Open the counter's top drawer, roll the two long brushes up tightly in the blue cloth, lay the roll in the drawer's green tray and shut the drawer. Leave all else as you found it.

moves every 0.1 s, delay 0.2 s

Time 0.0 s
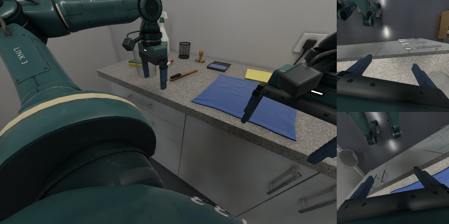C541 R551551289500600499440501580110e594514229 L484554357499600500440500580110e416506326 E553541

hold
R500499500 L500499500
R500495500e500495500 L500495500e500495500
R500490500e500490500 L500490500e500490500
R500486500e500485500 L500486500e500485500
R500482500e500482500 L500482500e500482500
R500477500e499479500 L500477500e500479500
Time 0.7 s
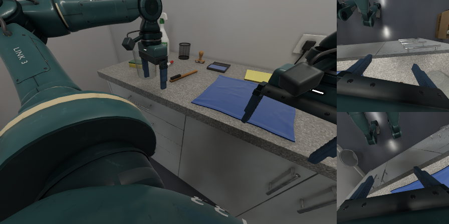C541 R551551289500600499440501580110e594514229 L484554357499600499440500580110e416506326 E553541

R500474500e499477500 L500473500e501478500
R500477500e499478500 L500476500e500479500
R500480500e500479500 L500480500e500479500
R500479500e500479500 L500480500e500479500
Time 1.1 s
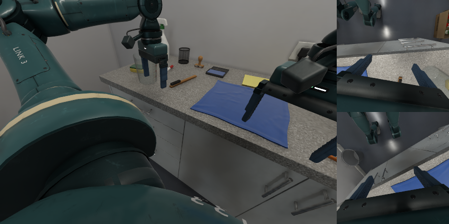C541 R551549289500600499440500580110e594513229 L484552357499600500440500580110e417506326 E553541

R500478500e500479500 L500479500e500479500
R500480500e500480500 L500480500e500479500
R500480500e500480500 L500480500e500479500
R500480500e500479500 L500480500e500479500
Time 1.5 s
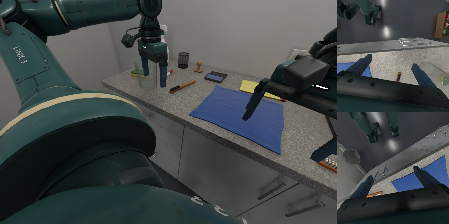C541 R551549289500600499440501580110e594513229 L484552357499600499440500580110e417506326 E553541

R500479500e500479500 L500479500e500479500
R500480500e500479500 L500480500e500480500
R500479500e500480500 L500479500e500480500
R500480500e500480500 L500480500e500480500
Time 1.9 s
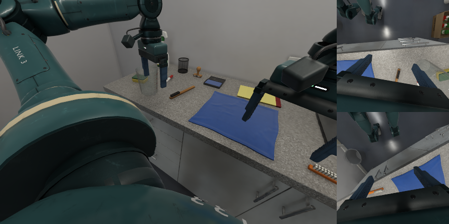C541 R551549289500600499440501580110e594513229 L484552357499600500440500580110e417506326 E553541

R500481500e500480500 L500481500e500480500
R500481500e500480500 L500481500e500480500
R500479500e500480500 L500479500e500480500
R500479500e500480500 L500479500e500480500
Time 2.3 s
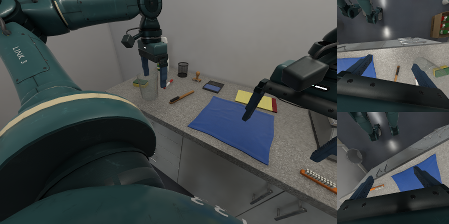C541 R551549289500600499440501580110e594513229 L484552357499600499440500580110e417506326 E553541

R500480500e500480500 L500480500e500480500
R500481500e500480500 L500481500e500480500
R500481500e500481500 L500481500e500480500
R500480500e500480500 L500481500e500480500
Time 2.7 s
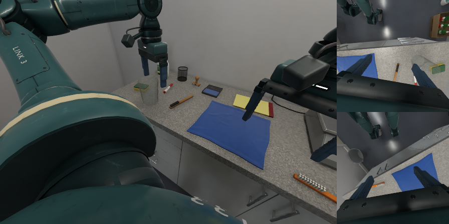C541 R551549289500600499440501580110e594512229 L484552357499600499440500580110e417505326 E553541

R500480500e500480500 L500480500e500480500
R500481500e500480500 L500480500e500480500
R500483500e501482500 L500483500e500481500
R500487500e502484500 L500488500e499483501
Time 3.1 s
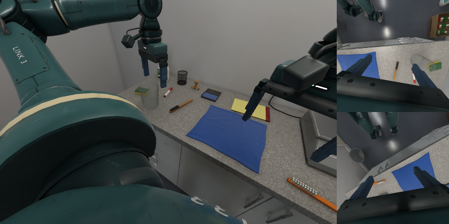C541 R551549289500600499440501580110e594513229 L484552357499600500440500580110e417506326 E553541

R500493500e501490500 L500493500e499489501
R500497500
L500499500
hold
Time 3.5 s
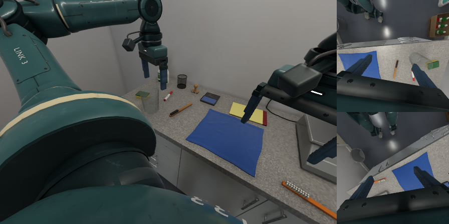C541 R551551289500600499440501580110e594514229 L484555357499600500441500580110e416507327 E553541

hold
hold
B500500501
B501499505
B502498514
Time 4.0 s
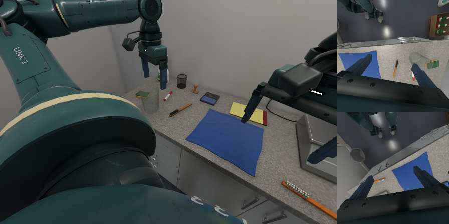C541 R551551289500600499440501580110e594514229 L484554357499600500441500580110e416506326 E553541

B503497524
B504496533
B505494541
B506493549
